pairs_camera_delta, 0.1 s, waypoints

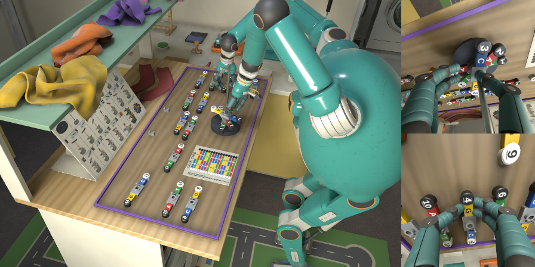R 113 -218 1618, -2 68 73, -93 -28 23, 13, tips 0 -15 145, 12 15 146, -12 15 146. L 130 -98 1382, -21 64 73, -61 50 -62, 26, tips 0 21 145, 12 -22 146, -12 -22 146. Base. Camera 930, 0 -75 -66

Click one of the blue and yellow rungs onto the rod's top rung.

R: position x=+0 y=-8 z=-7 rotation rx=-0.7 ry=+0.3 rz=+0.0 grip=-13 thumb thumb_x=+0 thumb_y=+22 thumb_z=-11 index index_x=+0 index_y=-18 index_z=-7 middle middle_x=+0 middle_y=-17 middle_z=-7 | L: position x=+0 y=+0 z=-7 rotation rx=+0.4 ry=+1.4 rz=-1.1 grip=+11 thumb thumb_x=+0 thumb_y=+11 thumb_z=+4 index index_x=+0 index_y=+0 index_z=+0 middle middle_x=+0 middle_y=+0 middle_z=+0 | base forward=+0 left=+0 turn_left=+0.0
